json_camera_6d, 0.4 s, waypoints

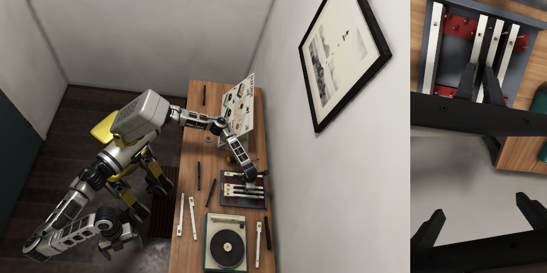R -302 430 980, 12 78 61, 93 -31 20, 110. L 245 271 1424, 15 52 84, -4 86 -52, 15. Base. Camera 1404, 11 -51 -85
{"right": {"position": [-0.302, 0.430, 0.980], "rotation": [-0.345, -0.543, 0.765, 0.930, -0.306, 0.203], "gripper": 0.110}, "left": {"position": [0.245, 0.271, 1.424], "rotation": [0.988, -0.045, -0.144, -0.037, 0.855, -0.517], "gripper": 0.015}, "base": [0.000, 0.000, 0.000]}

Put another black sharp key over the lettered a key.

{"right": {"position": [-0.302, 0.430, 0.980], "rotation": [-0.346, -0.543, 0.765, 0.930, -0.306, 0.203], "gripper": 0.110}, "left": {"position": [0.169, 0.149, 1.454], "rotation": [0.934, -0.356, 0.038, 0.334, 0.828, -0.450], "gripper": 0.025}, "base": [0.000, 0.000, 0.000]}
